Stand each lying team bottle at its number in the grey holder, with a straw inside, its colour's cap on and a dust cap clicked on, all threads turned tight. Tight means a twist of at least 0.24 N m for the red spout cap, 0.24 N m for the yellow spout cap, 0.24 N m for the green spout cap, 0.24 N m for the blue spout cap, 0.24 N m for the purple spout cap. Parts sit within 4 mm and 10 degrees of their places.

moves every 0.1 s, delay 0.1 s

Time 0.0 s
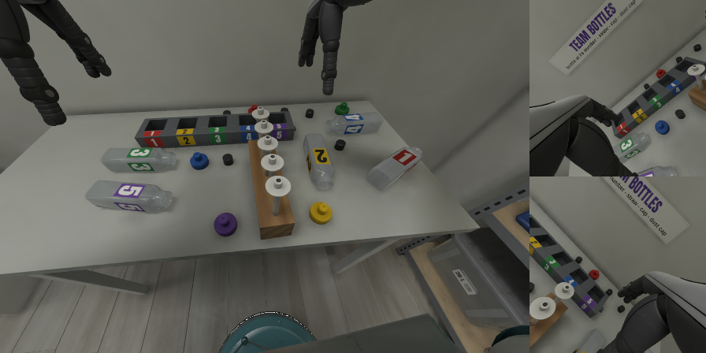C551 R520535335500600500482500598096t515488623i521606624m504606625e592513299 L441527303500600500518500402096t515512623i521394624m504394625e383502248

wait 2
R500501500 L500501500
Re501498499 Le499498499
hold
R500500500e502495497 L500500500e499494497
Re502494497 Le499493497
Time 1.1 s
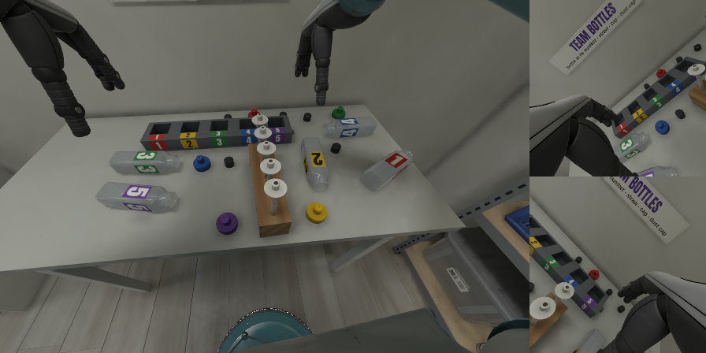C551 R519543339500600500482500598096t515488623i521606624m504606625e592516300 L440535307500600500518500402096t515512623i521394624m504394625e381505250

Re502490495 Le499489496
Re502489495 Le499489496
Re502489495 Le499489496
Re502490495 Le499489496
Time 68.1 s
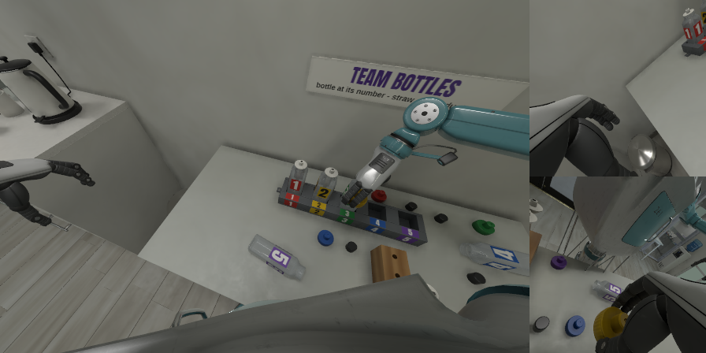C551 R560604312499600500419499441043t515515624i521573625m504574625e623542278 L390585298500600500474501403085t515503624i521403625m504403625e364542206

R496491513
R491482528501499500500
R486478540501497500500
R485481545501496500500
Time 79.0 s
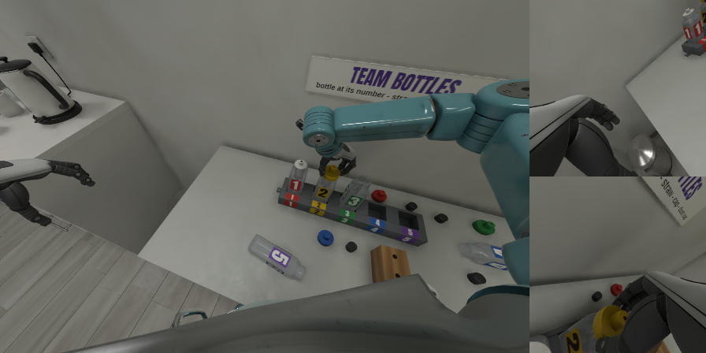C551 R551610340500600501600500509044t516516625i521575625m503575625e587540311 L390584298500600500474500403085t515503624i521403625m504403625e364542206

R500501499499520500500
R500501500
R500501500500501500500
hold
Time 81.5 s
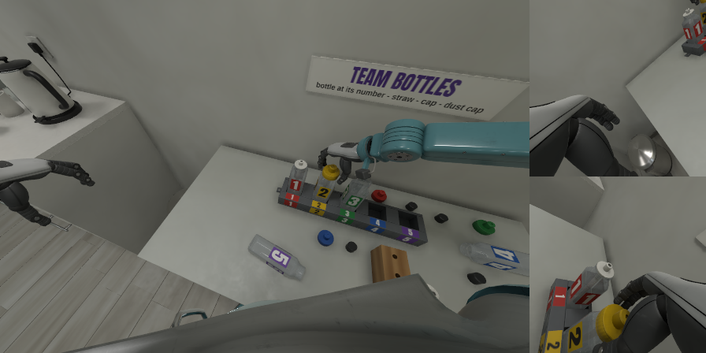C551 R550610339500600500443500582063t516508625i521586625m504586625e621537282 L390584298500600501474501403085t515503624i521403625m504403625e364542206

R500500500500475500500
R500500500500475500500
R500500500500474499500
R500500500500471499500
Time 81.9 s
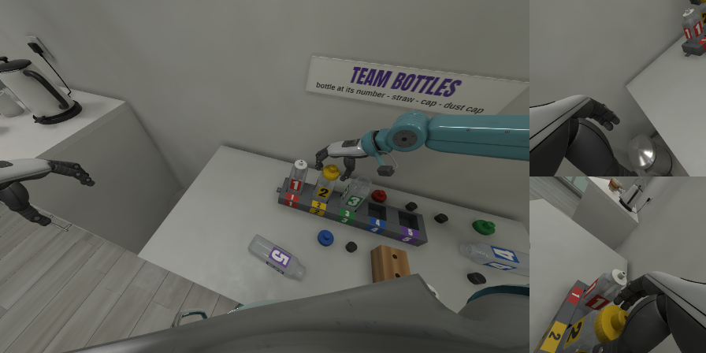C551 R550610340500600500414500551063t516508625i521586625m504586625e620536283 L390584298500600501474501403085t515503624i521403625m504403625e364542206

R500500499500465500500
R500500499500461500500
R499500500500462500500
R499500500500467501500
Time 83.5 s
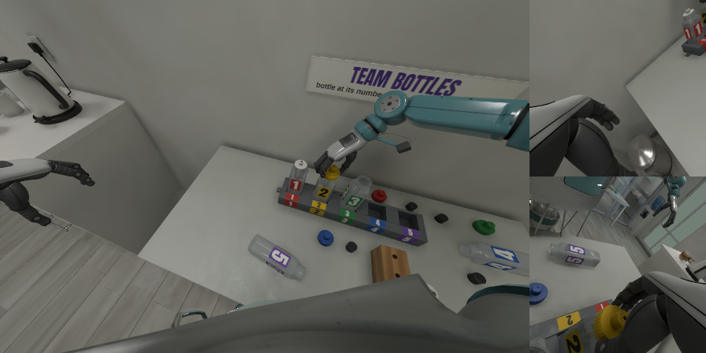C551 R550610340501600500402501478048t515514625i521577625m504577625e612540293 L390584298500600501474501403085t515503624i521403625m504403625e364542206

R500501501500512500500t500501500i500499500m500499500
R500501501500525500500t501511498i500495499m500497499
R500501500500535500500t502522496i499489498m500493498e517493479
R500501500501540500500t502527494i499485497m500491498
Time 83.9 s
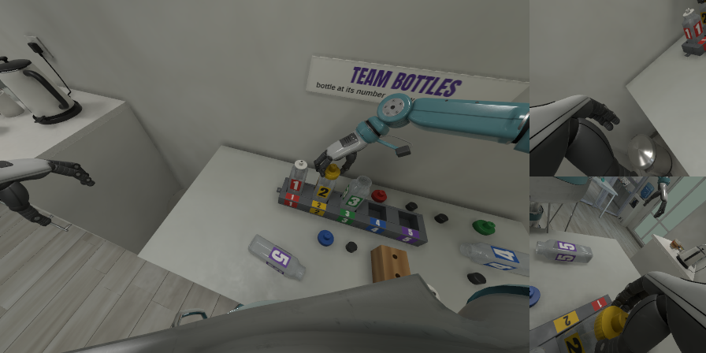C551 R550610340501600500400501504045t515516624i522574625m504576625e616539288 L390584298500600501474501403085t515503624i521403625m504403625e364542206

R500500500501538500500m500490498
R499500499500533501500t502526494i499483496m501488497
R499500500499530501500
R500500500500528501500
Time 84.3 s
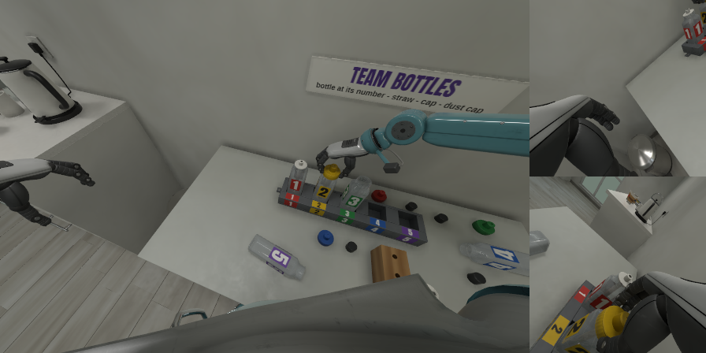C551 R550611340501600501416501553043t515517624i521574625m504576625e620537282 L390584298500600500474501403085t515503624i521403625m504403625e364542206

R500500501500529500500
R500500501500531500500
R500500501500534500500
R501500501501539500500
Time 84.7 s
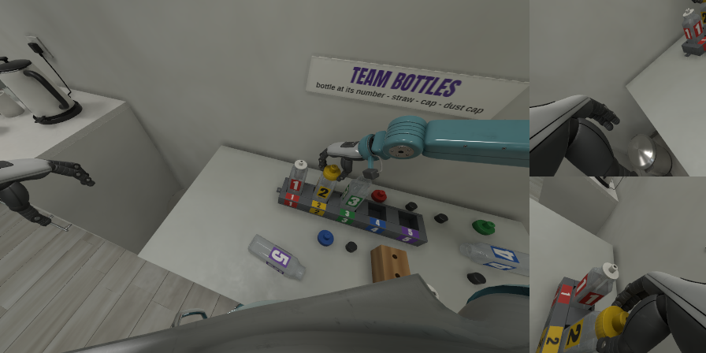C551 R550611340501600500446501584043t515517624i521574625m504575625e620538283 L390584298500600500474501403085t515503624i521403625m504403625e364542206

R501500502501545500500
R500501502500548501500
R500501501500550501500
R501501501501551500500e465505536
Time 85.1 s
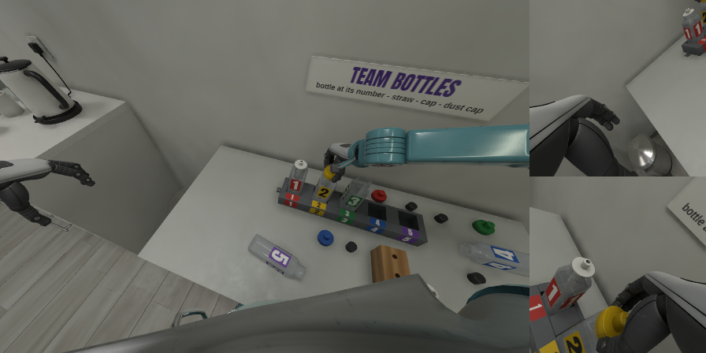C551 R550611340500600500510500600043t515517624i521574625m504575625e612541293 L390584298500600500474501403085t515503624i521403625m504403625e364542206

R501501500500552500500e460499536
R501500500500552500500
R501500500500551499500
R501501500500549499500e468507520
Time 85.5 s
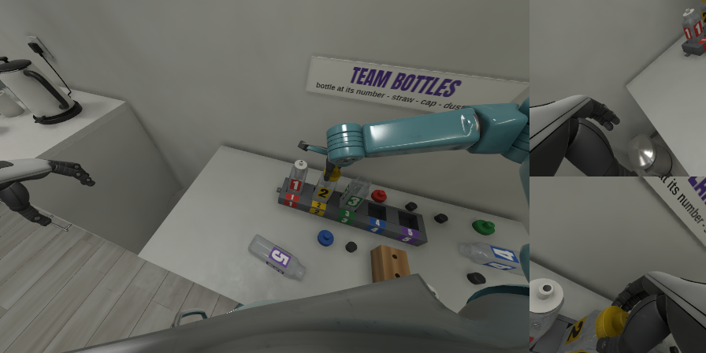C551 R550611341500600501576499565043t515517624i521574625m504575625e597543306 L390585298500600500474501403085t515503624i521403625m504403625e364542206

R501500500500541500500e473498515
R500500499500530500500e481492510
R500500499500516500500t508526494
Rt512526494
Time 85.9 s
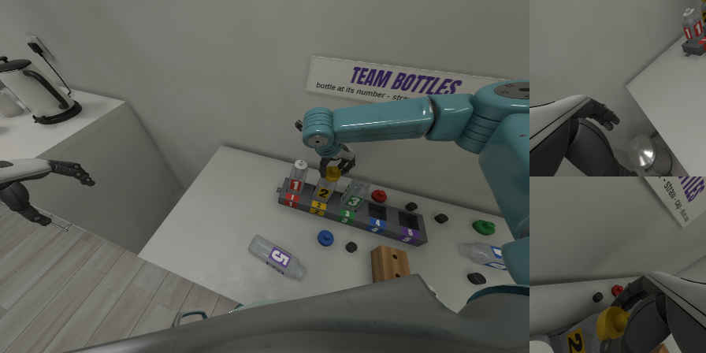C552 R550611341501600501598499518042t508517624i522573625m505577626e588541310 L390585298500600500474501403085t515503624i521403625m504403625e364542206

hold
R500500498500501500500t514526494m499486496
hold
Rt511520497i498488498m499489498
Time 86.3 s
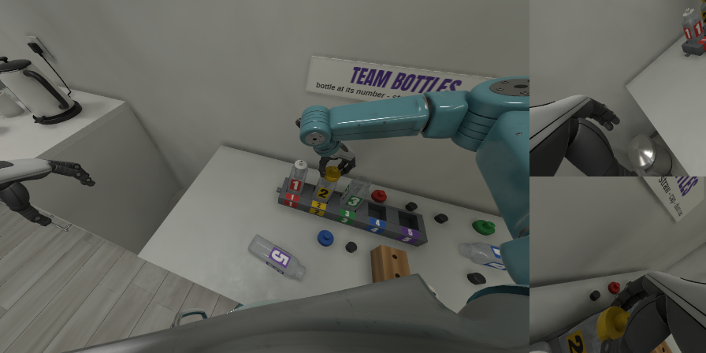C552 R550611341501600501599499517043t509517624i522573625m505577626e588541310 L390585298500600500474501403085t515503624i521403625m504403625e364542206

R501500498500500500500t504507499i499496499m500496499
R501500498500498500500t499500500i500501500m500501500
Rt500499500i500501500m500501500
R500500499499498500500t500499500i500502500m500502500
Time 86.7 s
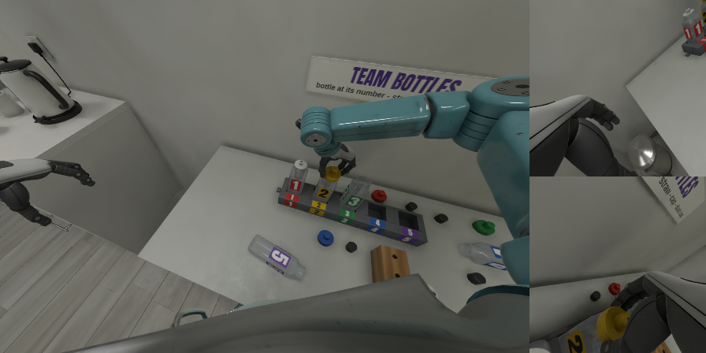C551 R551611341501600501598499519046t508516624i523574625m505578626e589541310 L390585298500600500474501403085t515503624i521403625m504403625e364542206

R500500500499487500500t501498500i500502500m500502500
R500500500500473500500t502494500i500507500m500505500
R500499500500460500500t504490500i499512500m499510500e522489488
R500498500500452500500t505487501i499515500m499513500
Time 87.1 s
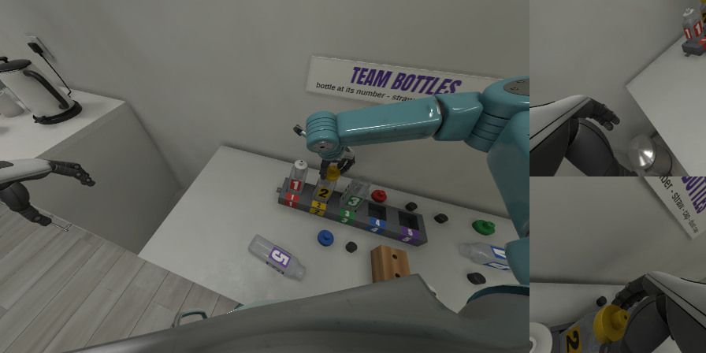C551 R551611341501600500585499553058t510510624i523582625m505584626e594539308 L390585298500600501474501403085t515503624i521403625m504403625e364542206

R499498500500451500500t504491501m499508500
R499496499500457500500i499505500e532492476
R500484499500474500500t502499500
R502469500500490501500
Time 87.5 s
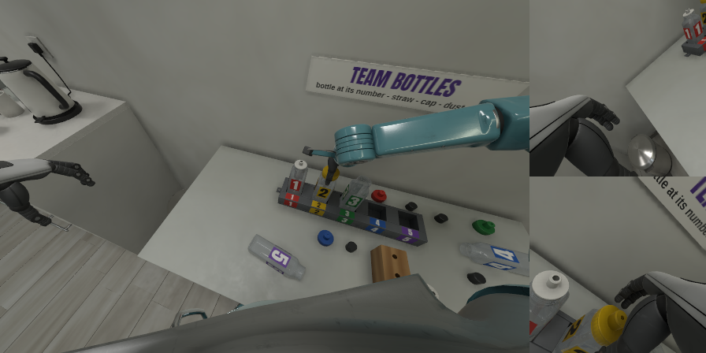C551 R550609340501600501543499590076t514501625i521592625m504592626e604536300 L390584298500600500474501403085t515503624i521403625m504403625e364541206

R508463501499496502500
R516465502498494503500
R527477503498489504500
R535492504498486504500
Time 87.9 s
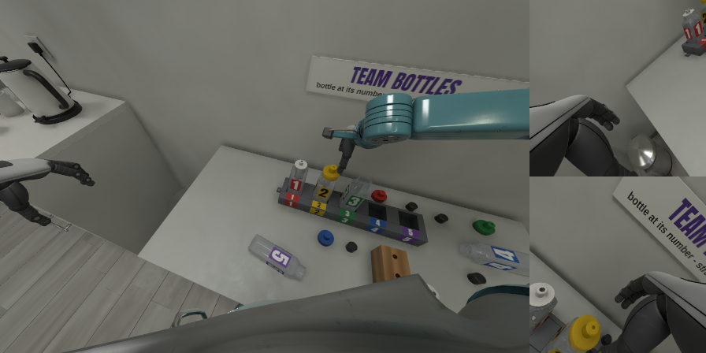C551 R555594341498600499533502594076t515501625i521592626m504592626e613531292 L390584298500600501474501403085t515503624i521403625m504403625e364542206

R539504505498484504500
R540512505497482504500
R540517504497481503500
R540519504498481502500
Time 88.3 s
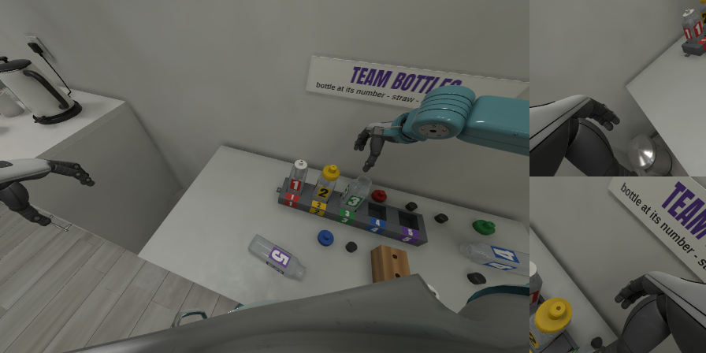C551 R574597343492599493505508600076t515501625i521592626m504592626e627539269 L390584298500600501474501403085t515503624i521403625m504403625e364542206

R540520504499482501500
R540521504500481500500
R539522503501481499500
R538524502501481499500
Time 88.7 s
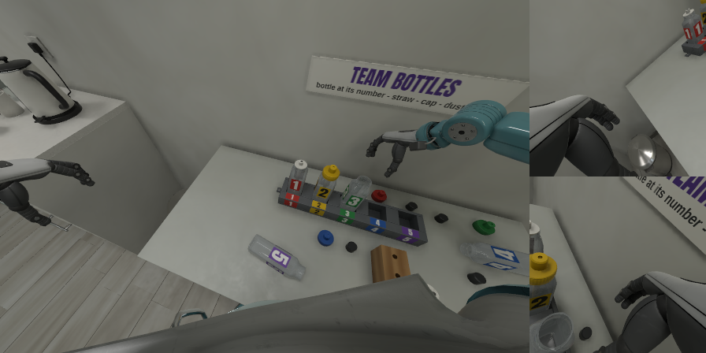C551 R591606344493599490477508597076t515501625i521592626m504592626e630542261 L390584298500600501474501403085t515503624i521403625m504403625e364542206

R536526501502481498500
R534527501504481498500
R529531500504481498500
R525535500505482498500
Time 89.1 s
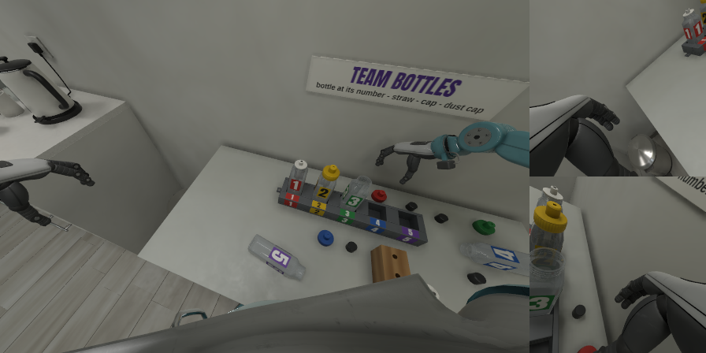C551 R605619345497600493452505587076t515501625i521592626m504592626e629542263 L390584298500600501474501403085t515503624i521403625m504403625e364542206

R520541501506483498500
R516544500506486498500
R509540500504491498500
R503532500
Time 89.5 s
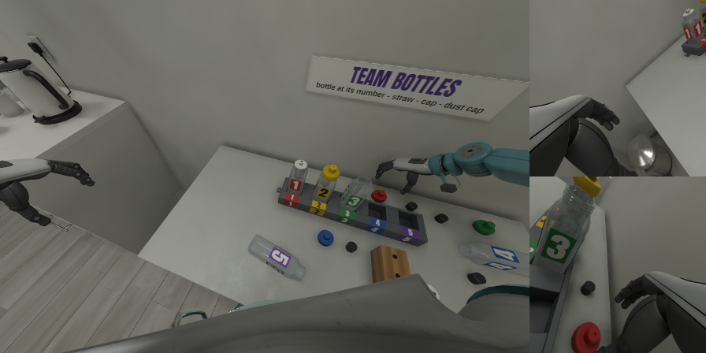C551 R613636345501600500436501577076t515501625i521592626m504592626e626546271 L390584298500600500474501403085t515503624i521403625m504403625e364542206

R500518501501499500500
hold
R499500500
hold
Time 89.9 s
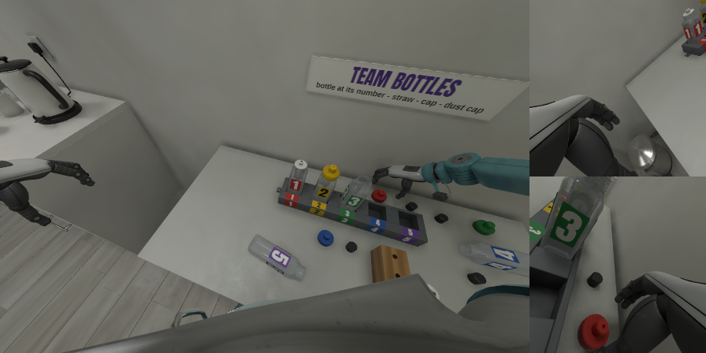C551 R613641345501600501435500576076t515501625i521592626m504592626e625548274 L390584298500600501474501403085t515503624i521403625m504403625e364542206

R500501500t500502500i500498500m500498500
R499509503t500504500i500496500m500496500e497509503
R497517505t500504500i500496500e494515507
R498522503t500504500i500496500m500495500e493517508
R499521502500500501500t500504500i500496500m500495500e493517507
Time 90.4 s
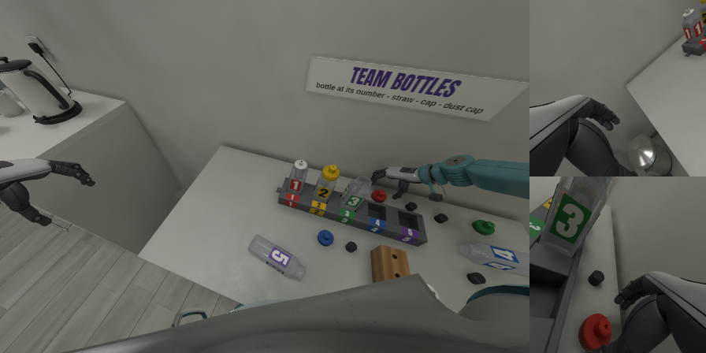C551 R612645346501600500435500576070t515504625i521589626m504589626e623552275 L390585298500600501474501403085t515503624i521403625m504403625e364542206

R500518500t500504500i500496500m500495500e494515505
R500514499500500500500t500504500i500496500m500495500e496513503
R500508499t500504500i500495500m500494500
R500503500t500504500i500495500m500494500
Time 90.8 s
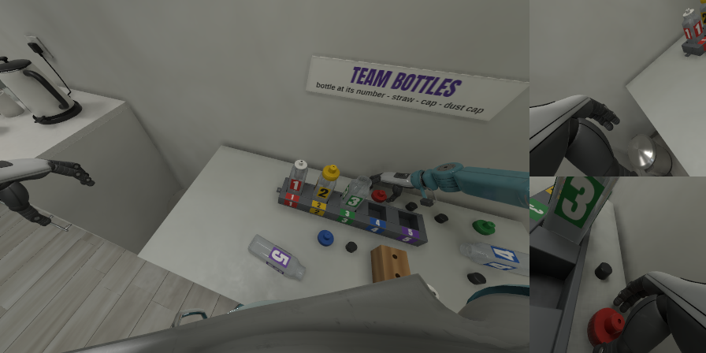C551 R612653346500600500435500576059t515509625i521583626m504582626e621559278 L390584298500600501474501403085t515503624i521403625m504403625e364542206

Rt500504500i500495500m500494499
Rt500504500i500495500m500494499
Rt500504500i500495500m500494500
Rt500504500i500495500m500495500
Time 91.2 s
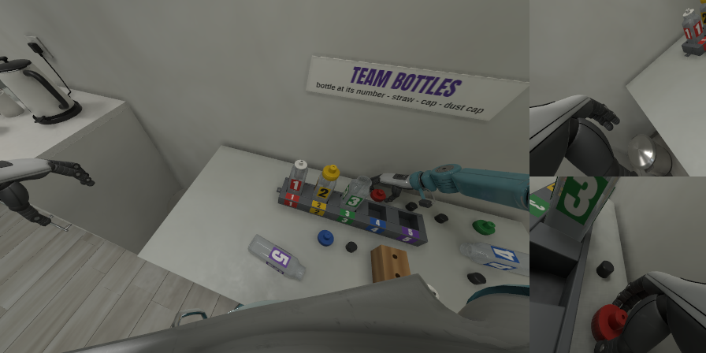C551 R612653347500600500435500576048t515513625i521577626m504575625e621559278 L390584298500600501474501403085t515503624i521403625m504403625e364542206

Rt500499500i500494500m500501500
Rt500509499i500495499m500498499
R500498500t501520497i500490498m500494498
R500489500t502529494i500485496m500491497
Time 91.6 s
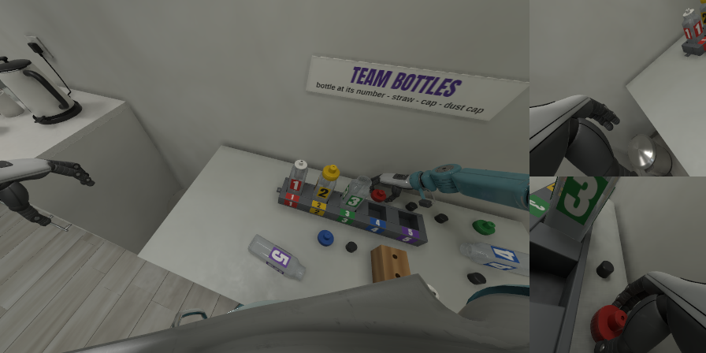C551 R612653347500600500435500576045t515513624i521574626m504573625e621558278 L390584298500600501474501403085t515503624i521403625m504403625e364542206

R500477500
R498462500t503528494i499482496m500490498
R496455500500499500500
R497469500
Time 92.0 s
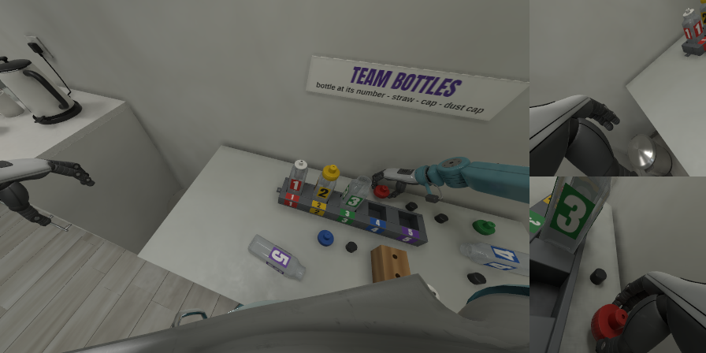C551 R611641347500600500435500576043t515515624i521574625m504572625e625550272 L390584298500600500474501403085t515503624i521403625m504403625e364542206

R499489500
hold
hold
R492477500500495500500
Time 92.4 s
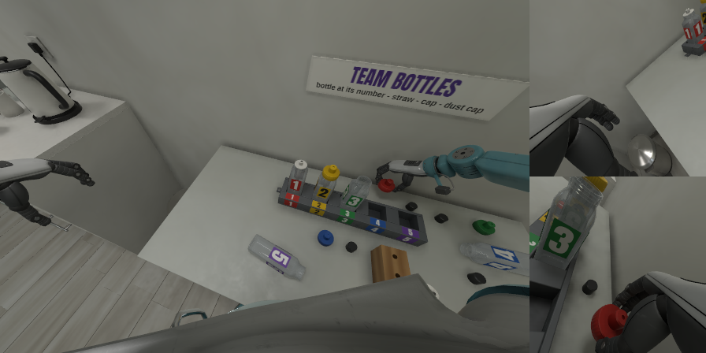C551 R611636347500600500434500575043t515515624i521574625m504572625e626549271 L390584298500600500474501403085t515503624i521403625m504403625e364542206

R484455500500490500500
R477449500500486500500
R470454500500484501500
R462461500500483501500
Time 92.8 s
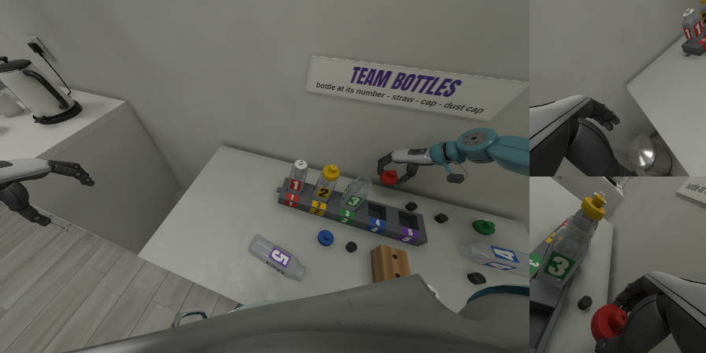C551 R603619347500600501423500564043t515515624i521574625m504572625e628544268 L390584298500600501474501403085t515503624i521403625m504403625e364542206

R456467500500482501500
R452472500500482501500
R449475501500482500500
R448476501500482500500
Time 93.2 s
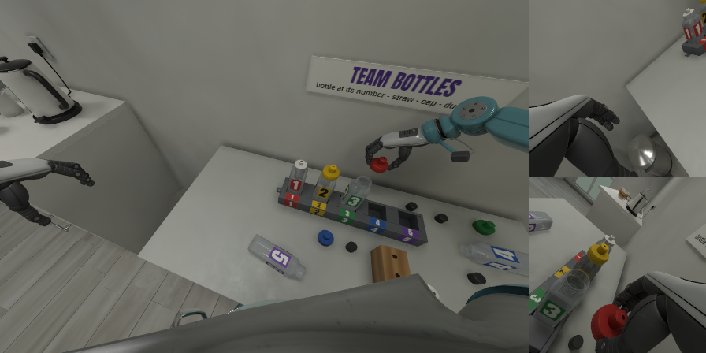C551 R587606347499600501411499545043t515515624i521574625m504572625e626543271 L390584298500600500474501403085t515503624i521403625m504403625e364542206

R448477501500482500500
R449478501500481500500e483496530
R448478501499481500500e479494533
R448478501499481500500e476495533
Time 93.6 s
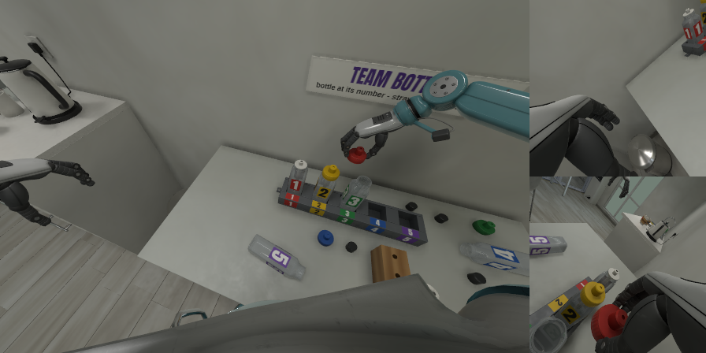C551 R562595347500600501401500515043t515515624i521574625m504572625e618542286 L390584298500600501474501403085t515503624i521403625m504403625e364542206

R447481501500481500500e472496534
R447486501500483500500e469497533
R449494501500486500500e468499530
R458509501500491500500e473503523
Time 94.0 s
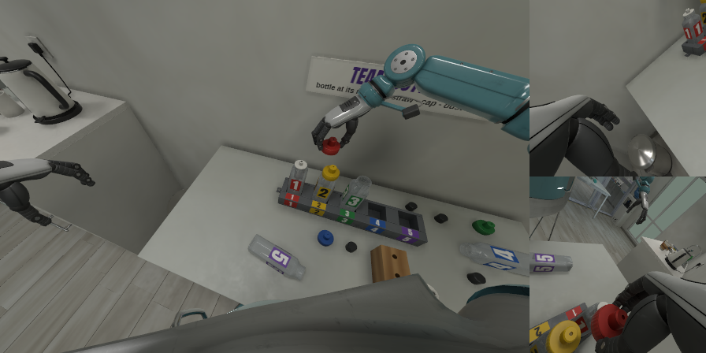C551 R542588347500600500400500491043t515515624i521574625m504572625e608541297 L390585298500600500474501403085t515503624i521403625m504403625e364542206

R468523501500495500500
R482529501
R493529500
R499519500
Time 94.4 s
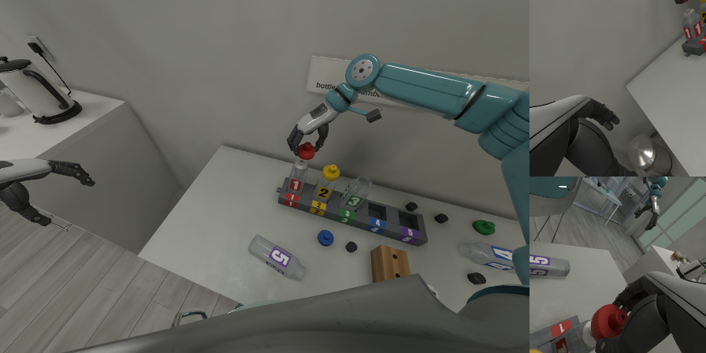C551 R527595348501600500402501481043t515515624i521574625m504572625e599544304 L390584298500600500474501403085t515503624i521403625m504403625e364542206

hold
R500500500
hold
R500500500
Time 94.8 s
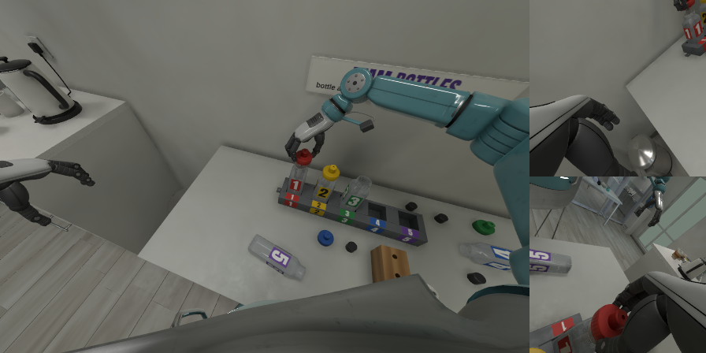C551 R527600347500600500402500482043t515515624i521574625m504572625e599546304 L390584298500600501474501403085t515503624i521403625m504403625e364542206

R499501501501500501500
R498502502
R499507502501500501500
R500511501
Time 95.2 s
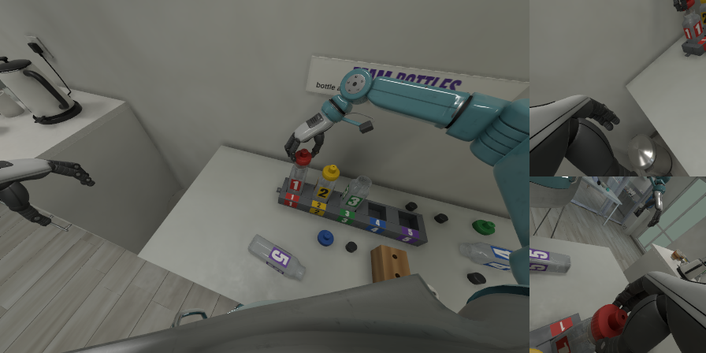C551 R526601348499600501402499482043t515515624i521574625m504572625e599547304 L390584298500600501474501403085t515503624i521403625m504403625e364542206

R500514500
R500514500
R500514500
R500511500500502500500
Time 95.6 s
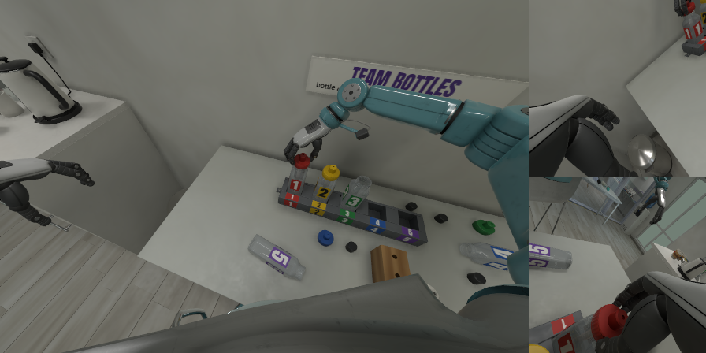C551 R526607348499600501402499481043t515515624i521574625m504572625e598550304 L390584298500600501474501403085t515503624i521403625m504403625e364542206

R500506500500512500500e507497496
R501502501500523500500
R501501500500532500500
R501501500500536500500
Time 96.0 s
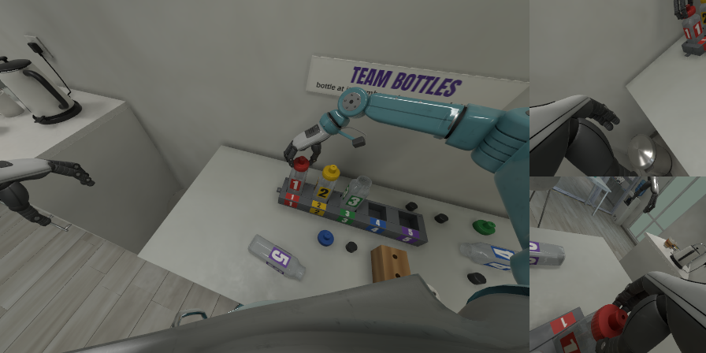C551 R526609348499600502400499499043t515515624i521574625m504572625e601548302 L390584298500600500474501403085t515503624i521403625m504403625e364542206

R501501500500535500500t502528494m501490497
R501501500500532500500
R501501499499531500500
R501502499499532500500
